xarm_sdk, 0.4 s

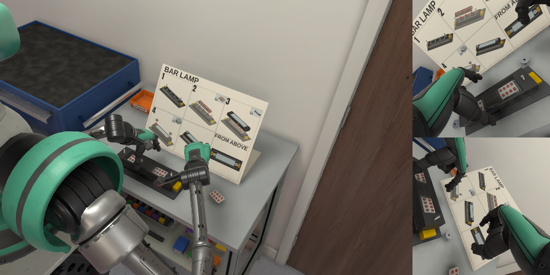R 461 -183 135, 49 4 -87, 65 64 40, 27, tips 15 18 124, 15 76 126, 6 44 74, -10 40 66, -22 39 60. L 426 -4 88, 0 0 -100, -100 -2 0, 91, tips 16 4 125, 23 -102 126, 6 -102 125, -10 -40 66, -21 -39 59. Base. Camera -199 -571 939, 65 36 -67, 52 -85 5
right.set_servo_cartesian([460.7, -182.8, 135.0, 155.2, 17.0, 127.0])
right.set_gripper_position(237)
right.move_thumb(14.6, 18.2, 124.2)
right.move_index(15.2, 75.8, 125.5)
right.move_middle(6.0, 44.0, 74.3)
right.move_ring(-9.6, 40.4, 66.0)
right.move_little(-21.6, 38.8, 59.5)
left.set_servo_cartesian([426.4, -4.4, 87.9, -179.8, 0.0, -89.1])
left.set_gripper_position(808)
left.move_thumb(15.6, 4.5, 124.9)
left.move_index(23.4, -101.5, 125.7)
left.move_middle(5.9, -102.0, 125.5)
left.move_ring(-10.2, -40.0, 66.0)
left.move_little(-21.2, -38.8, 58.9)
base.move(0.0, 0.0, 0.0)

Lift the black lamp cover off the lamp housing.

right.set_servo_cartesian([460.7, -182.9, 135.0, 155.4, 17.0, 127.1])
right.set_gripper_position(238)
right.move_thumb(14.7, 18.3, 124.3)
right.move_index(14.8, 75.2, 125.5)
right.move_middle(6.0, 44.0, 74.5)
right.move_ring(-9.7, 39.9, 65.6)
right.move_little(-21.1, 38.9, 58.8)
left.set_servo_cartesian([426.3, -4.8, 72.9, -179.7, -0.1, -89.1])
left.set_gripper_position(711)
left.move_thumb(14.6, 1.5, 124.9)
left.move_index(23.3, -96.8, 125.9)
left.move_middle(5.8, -95.3, 125.5)
left.move_ring(-10.4, -40.0, 65.9)
left.move_little(-21.1, -38.8, 60.1)
base.move(0.0, -0.1, 0.0)
